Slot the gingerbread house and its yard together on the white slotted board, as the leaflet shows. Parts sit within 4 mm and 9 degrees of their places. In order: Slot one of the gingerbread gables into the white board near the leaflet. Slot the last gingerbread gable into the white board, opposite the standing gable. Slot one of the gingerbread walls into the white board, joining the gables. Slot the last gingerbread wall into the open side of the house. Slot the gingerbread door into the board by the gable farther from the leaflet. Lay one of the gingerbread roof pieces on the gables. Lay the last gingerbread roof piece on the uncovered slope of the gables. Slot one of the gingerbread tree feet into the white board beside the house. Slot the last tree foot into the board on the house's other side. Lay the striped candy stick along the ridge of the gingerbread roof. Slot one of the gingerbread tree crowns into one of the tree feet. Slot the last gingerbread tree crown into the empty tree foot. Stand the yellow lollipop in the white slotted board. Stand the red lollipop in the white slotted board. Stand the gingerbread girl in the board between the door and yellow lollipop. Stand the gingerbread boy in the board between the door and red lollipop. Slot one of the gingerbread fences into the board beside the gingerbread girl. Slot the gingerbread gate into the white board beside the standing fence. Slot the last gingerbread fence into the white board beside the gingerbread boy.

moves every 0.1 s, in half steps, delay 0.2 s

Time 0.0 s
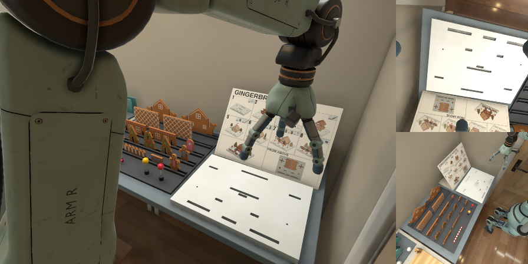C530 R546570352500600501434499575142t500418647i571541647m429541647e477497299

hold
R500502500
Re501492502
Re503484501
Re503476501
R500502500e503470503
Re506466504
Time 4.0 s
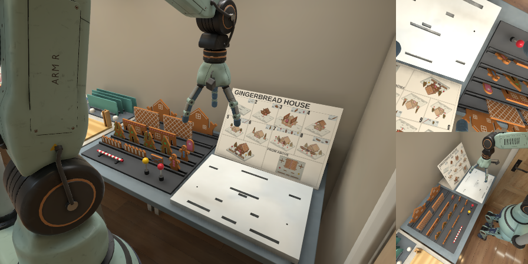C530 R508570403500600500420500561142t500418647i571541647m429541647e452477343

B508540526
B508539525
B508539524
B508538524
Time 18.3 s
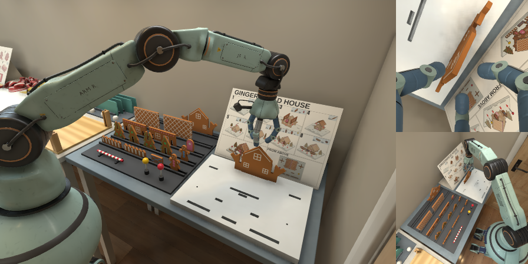C530 R554602420497600496551505586042t500470646i525515646m475515646e474524395

R443486589
R442488592
R442490592
R443492589502500499500
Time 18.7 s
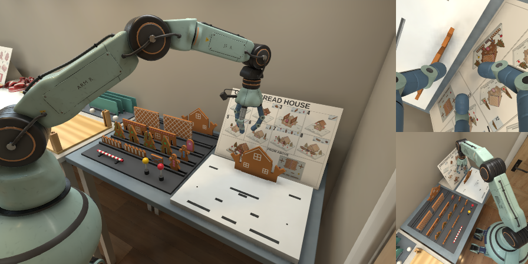C530 R542598438497600496551505586043t500471646i525515647m475515646e467519404

R444490591
R444490591504500499500
R445492593504498499500
R445494593504498499500
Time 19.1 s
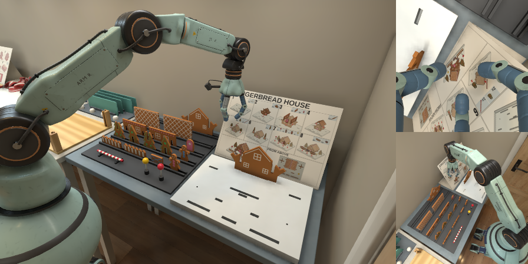C530 R530596458498600496551504586043t500471646i525515647m475515646e460518412

R447498594504498499500
R446506592
R445514593504500499500
R446526586
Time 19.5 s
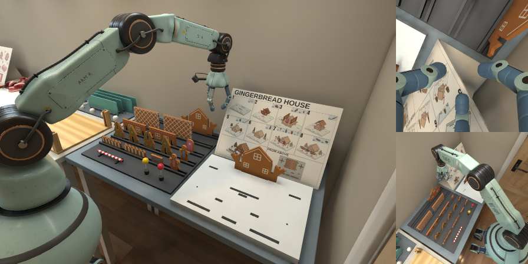C530 R518595478500600499550501587043t500471646i525515647m475515646e455522421

R450534578
R459534562
R469528543
R482514521
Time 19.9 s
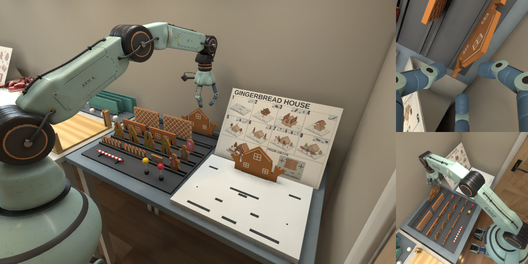C530 R507601496500600499550501587043t500471646i525515647m475515646e451531430

hold
R500500500
hold
R502502499t500505500i495497500m505497500
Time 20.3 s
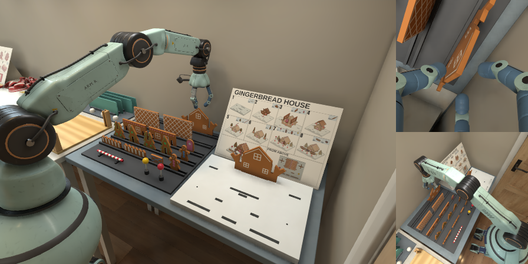C530 R504604500500600500550500587043t500471646i525515647m475515646e451532432

R502514499t500511500i489494500m510494500
R502526499t500511500i489494500m510494500
R501532502t500511500i489493499m510494500
R501534502t500502500i497498499m502499499
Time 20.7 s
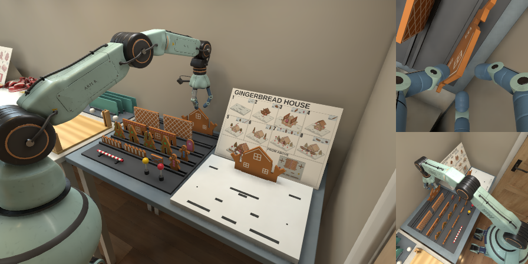C530 R504606500500600500550500587025t500480646i518510647m482511647e451533432

R500534500t500506498i491495496m508495496
R500530500t500504500i496498500m504497500
R500518500502498499500t500504501i497498501m502499501
Rt500497501i504501502m501499502
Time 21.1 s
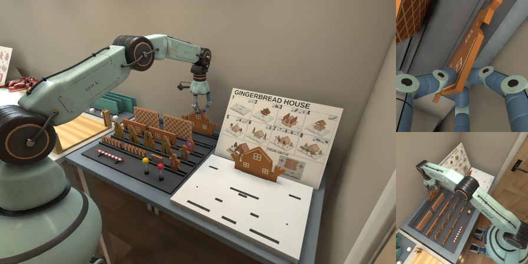C530 R504613500500600500550500587010t500485646i510507645m489507645e451535433

R500502500500500500500t500503498i497497498m503497498
Rt500510494i489492492m511493492
Rt500516492i482489488m517490488
Rt500516492
